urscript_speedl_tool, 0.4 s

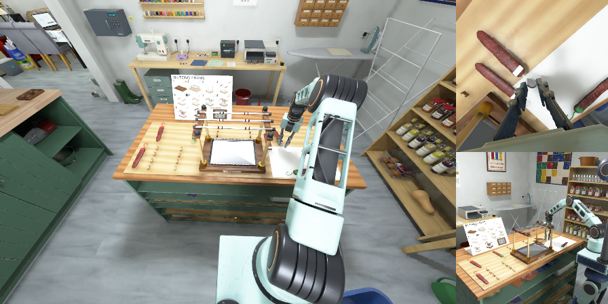R 327 651 621, 0 100 0, 88 0 -48, 25. Base. Camera 718, 0 76 65, 100 0 0

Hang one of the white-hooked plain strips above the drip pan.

speedl(in_tool([0.057, 0.000, -0.182, 0.00, 0.01, 0.00]), a=5)
rq_move(216)
set_base([0.000, 0.000, 0.000])
